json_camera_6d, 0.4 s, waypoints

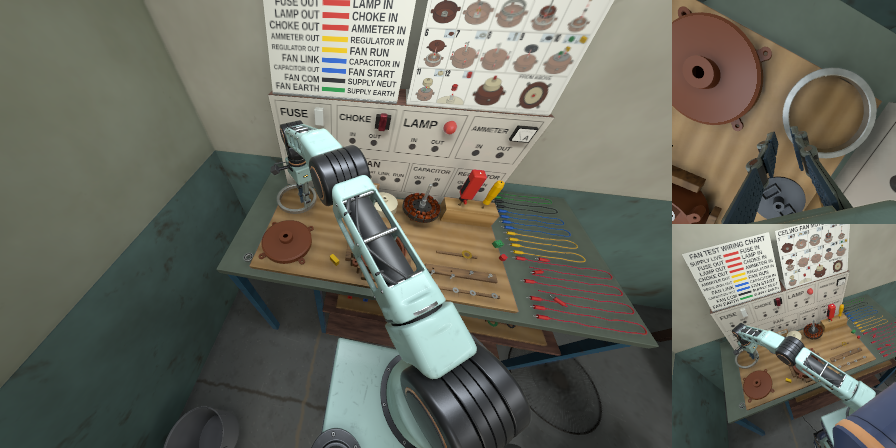R -123 -94 891, 2 64 77, -52 -65 55, 24. Base. Camera 722, 0 -63 -78
{"arm": {"position": [-0.123, -0.094, 0.891], "rotation": [-0.851, 0.415, -0.321, -0.524, -0.652, 0.548], "gripper": 0.024}, "base": [0.000, 0.000, 0.000]}

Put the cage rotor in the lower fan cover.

{"arm": {"position": [-0.131, -0.096, 0.900], "rotation": [-0.866, 0.394, -0.308, -0.500, -0.675, 0.542], "gripper": 0.024}, "base": [0.000, 0.000, 0.000]}
